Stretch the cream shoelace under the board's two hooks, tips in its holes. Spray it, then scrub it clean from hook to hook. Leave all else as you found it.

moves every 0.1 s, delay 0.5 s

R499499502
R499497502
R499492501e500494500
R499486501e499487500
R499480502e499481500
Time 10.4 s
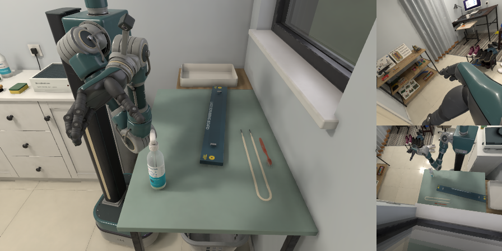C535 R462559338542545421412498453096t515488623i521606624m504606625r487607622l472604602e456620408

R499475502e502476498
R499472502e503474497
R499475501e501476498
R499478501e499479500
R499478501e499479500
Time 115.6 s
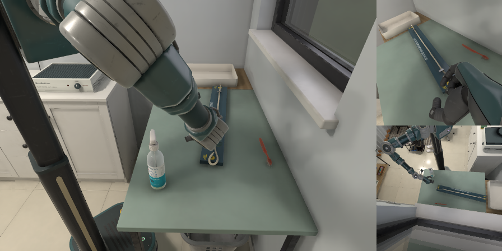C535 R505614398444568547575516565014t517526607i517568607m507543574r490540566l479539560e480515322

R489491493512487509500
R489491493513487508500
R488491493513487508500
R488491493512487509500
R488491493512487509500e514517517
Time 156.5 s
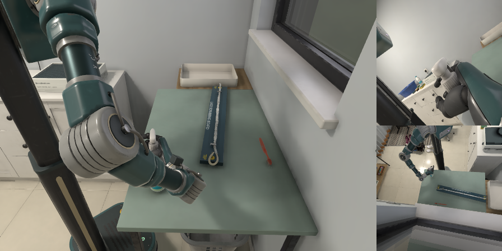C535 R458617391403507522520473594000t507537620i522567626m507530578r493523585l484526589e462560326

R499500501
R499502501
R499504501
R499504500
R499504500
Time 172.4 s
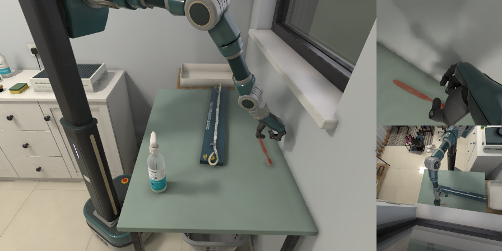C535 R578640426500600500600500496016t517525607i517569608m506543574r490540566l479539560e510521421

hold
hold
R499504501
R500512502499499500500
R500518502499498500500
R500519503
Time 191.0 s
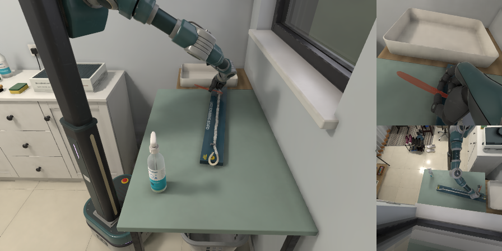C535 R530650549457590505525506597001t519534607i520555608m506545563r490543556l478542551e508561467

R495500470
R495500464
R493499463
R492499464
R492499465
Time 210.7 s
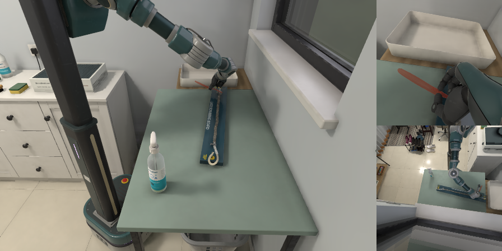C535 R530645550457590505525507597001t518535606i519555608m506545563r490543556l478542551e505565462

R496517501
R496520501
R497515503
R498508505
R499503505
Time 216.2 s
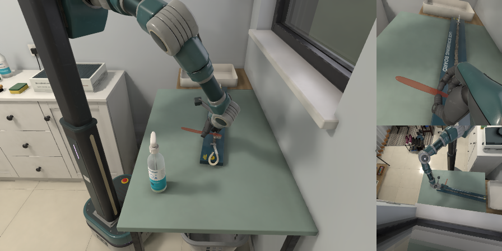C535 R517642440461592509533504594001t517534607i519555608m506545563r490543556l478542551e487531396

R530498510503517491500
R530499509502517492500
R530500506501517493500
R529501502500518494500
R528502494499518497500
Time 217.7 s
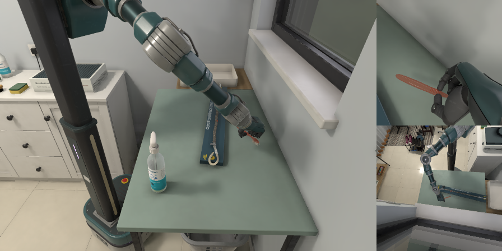C535 R564645437500597523595492532001t518534607i520555608m506545563r490543556l478542551e487541399

R514500490497510501500
R506500494498506501500
R500499498
hold
hold
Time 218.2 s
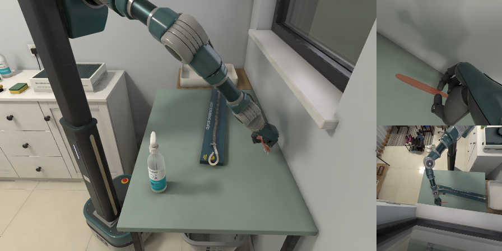C535 R578648428501599517600499500001t518534607i520555608m506545563r490543556l478542551e498539409

hold
hold
R496498500
R495498500t504515491i502487492
hold
hold
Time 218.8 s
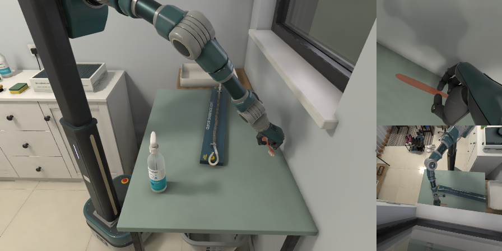C535 R579648427501599516600500497001t518534607i520555608m506545563r490543556l478542551e500538411

hold
R497506500
R497513500
R497517501t501513493
R498516500500500499500
R498515500
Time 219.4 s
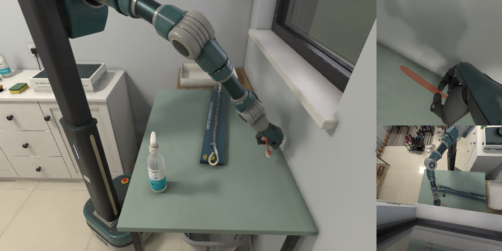C535 R578648427501599516600500497001t520535606i519555608m506545563r490543556l478542551e500538411

R497514500
R497508501
hold
hold
hold
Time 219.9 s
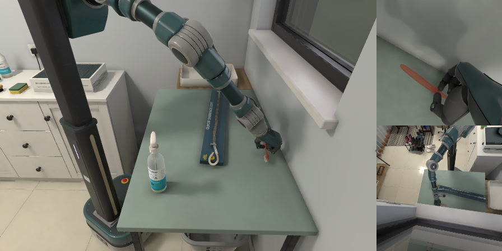C535 R578656427501599516600500497000t520535606i519555608m506545563r490543556l478542551e499547414

hold
Rt500513493i503487491
R498499499
hold
hold
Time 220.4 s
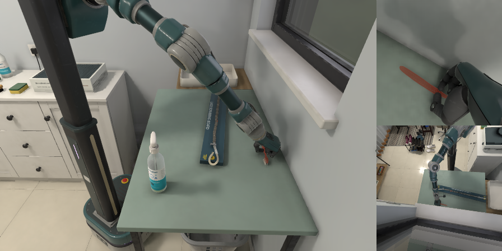C535 R578659427501599516600499497000t520535606i519555608m506545563r490543556l478542551e498550416

hold
R498500500
R498501500
R498498500
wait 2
Rt499513493
hold
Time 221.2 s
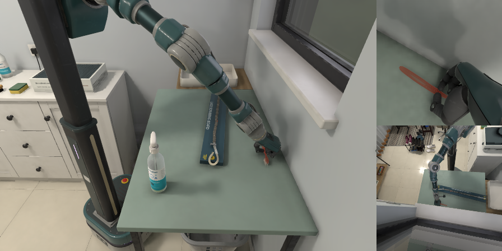C535 R579659427501599516600499497000t520535606i519555608m506545563r490543556l478542551e499550416

hold
R497499500t499512494i503488492
Rt499505498i501494497
Rt501500500i500500501
Rt501499500i500501500
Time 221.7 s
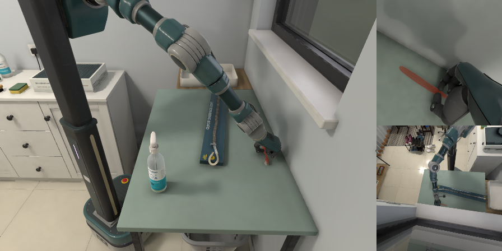C535 R579659427501599516600499497000t520535606i519555608m506545563r490543556l478542551e499550416

Rt501498500i500502500
Rt500497501i500503500
Rt500496500i499504500
Rt498491500i498512499m500499505r500498503l500498504
Rt498492500m500500506r500499503l500499503
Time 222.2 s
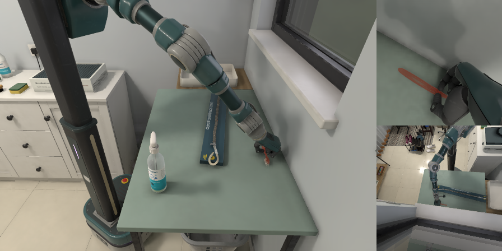C535 R579658427501599516600499497002t520534607i519556609m506545563r490543556l478542551e499550416

Rt497496500m500500506r500498506l501498506
Ri500502500m500500506r500499503
Rm500499505l500500503
Rr500500502l500500502
Rt500501500l500500502
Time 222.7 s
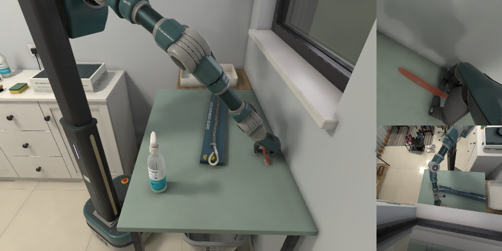C535 R579659427501599516600499497016t519525607i517567608m506544567r490542558l478540553e498550416

Rr500500502
Rr500500502
R498494500m500500501r500500502
R498488501l501499501
R497481500r500499501
R497477500500500501500r500499501
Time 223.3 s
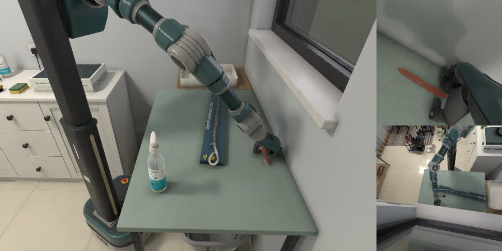C535 R579659427501599516600499497016t517525607i517569608m506544574r490541563l478540559e498550416

R495474500499500500500
R492473501499500498500
R489473502498500497500
R489473502498500496500
R486474504497500494500
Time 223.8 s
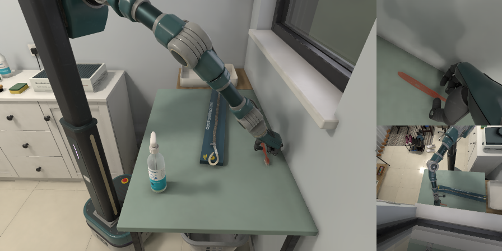C535 R579652427501599516600500497016t517526607i517569608m506544575r490540566l479539560e500543413

R481476504496501491500
R480475504496501490500
R477473505495501488500e460510471
R473469507494500486500e446522469
R473469506494501486500e443529474
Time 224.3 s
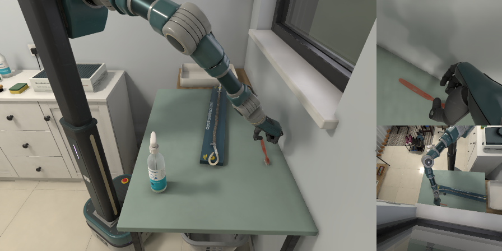C535 R575640428507599512600494497016t517526607i517569608m506544575r490540566l479539560e495531403

R478475505495501488500e452528484
R487485504497501493500e470520493
R495495503498500497500
hold
hold
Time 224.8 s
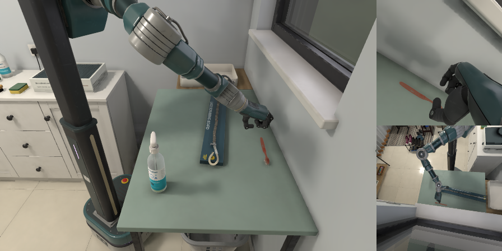C535 R564625430528596502596472497016t517526607i517569608m506544575r490540566l479539560e473537388

hold
hold
hold
R499501502
hold
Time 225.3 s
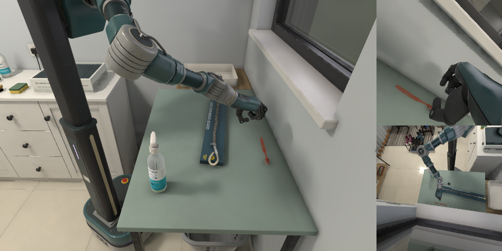C535 R561621431534594499594466497016t517526607i517569608m506544575r490540566l479539560e465542387

R500500502
hold
hold
hold
hold
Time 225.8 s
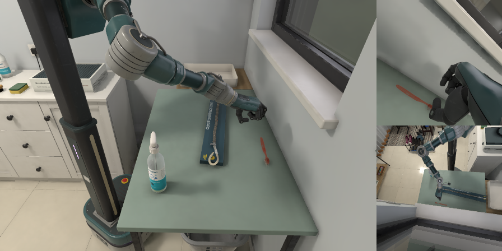C535 R561621431534594499594466497016t517526607i517569608m506544575r490540566l479539560e465542387

hold
hold
hold
hold
hold
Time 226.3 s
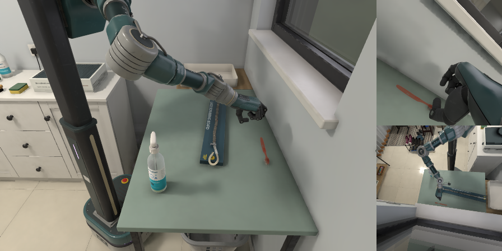C535 R561621431534594499594466497016t517526607i517569608m506544575r490540566l479539560e465542387

hold
hold
hold
hold
hold
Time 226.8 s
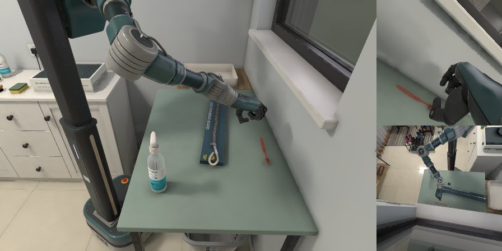C535 R561621431534594499594466497016t517526607i517569608m506544575r490540566l479539560e465542387

done
